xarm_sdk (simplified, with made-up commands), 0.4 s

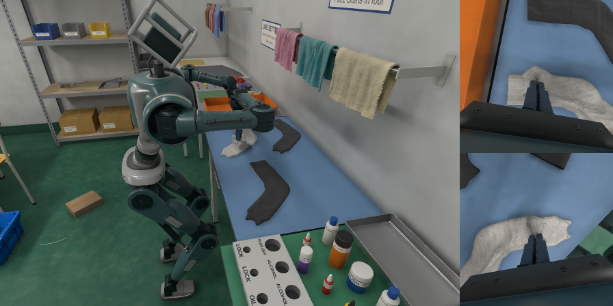R 359 40 872, -1 0 -100, -73 -69 1, 4. L 450 277 876, 40 -2 -92, -5 -100 0, 3. Base. Camera 56 -1054 1472, 20 83 -52, 97 -23 0
right.set_servo_cartesian([359.2, 40.5, 871.6, 179.5, 0.4, -46.5])
right.set_gripper_position(28)
left.set_servo_cartesian([450.4, 277.2, 876.5, -180.0, -23.4, -2.9])
left.set_gripper_position(27)
base.move(0.0, 0.0, 0.0)

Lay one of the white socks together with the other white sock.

right.set_servo_cartesian([335.5, 50.0, 834.2, 179.8, 0.1, -46.5])
right.set_gripper_position(39)
left.set_servo_cartesian([426.5, 286.4, 838.1, -180.0, -23.9, -2.9])
left.set_gripper_position(39)
base.move(0.0, -0.2, 0.0)
